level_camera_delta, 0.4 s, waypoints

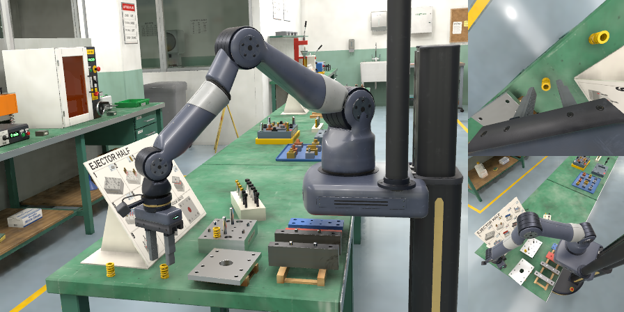R -192 479 1161, 1 100 1, -80 0 61, 44. Base. Camera 531, -1 21 98, 100 5 0

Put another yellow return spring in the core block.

R504524503500500500488 B500500500
